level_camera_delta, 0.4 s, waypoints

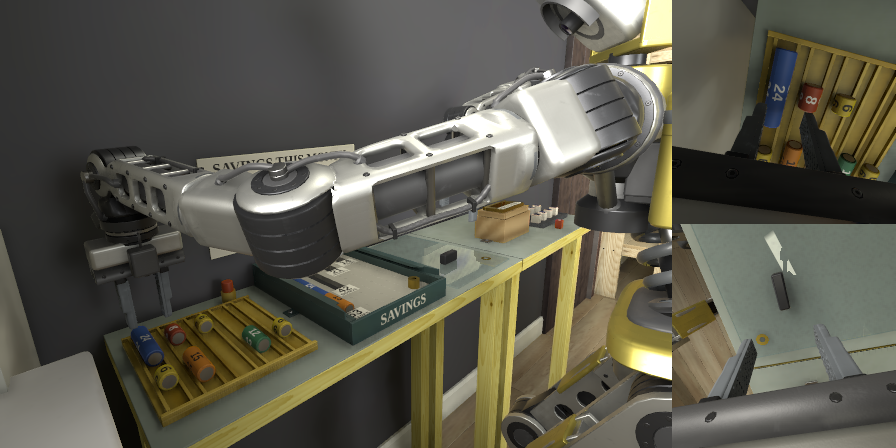R 273 211 841, 0 100 0, -65 0 76, 61. L -288 249 495, -4 100 7, 77 -1 64, 36. Base. Camera 1125, -1 25 97, 100 5 0

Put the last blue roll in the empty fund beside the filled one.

R500500500500500500499 L492508498500500501500 B499500500
